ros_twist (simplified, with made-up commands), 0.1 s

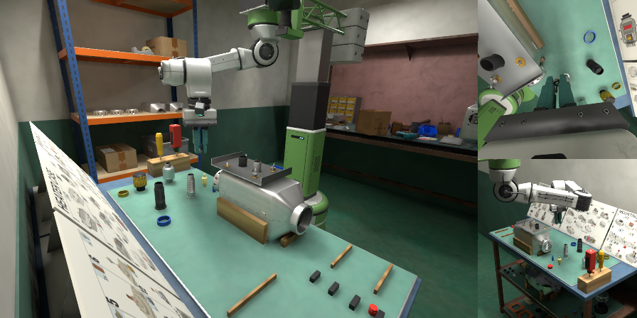R 761 144 219, 0 0 -100, 93 -37 0, 12. Base. Camera 1144 732 407, -65 -70 -30, -74 68 2

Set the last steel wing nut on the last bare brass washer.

twist: {linear: {x: -0.154, y: 0.174, z: -0.003}, angular: {x: 0.00, y: -0.02, z: 1.08}}
gripper: {position: 0.008}
cmd_vel: {linear: {x: 0.000, y: 0.000}, angular: {z: 0.00}}
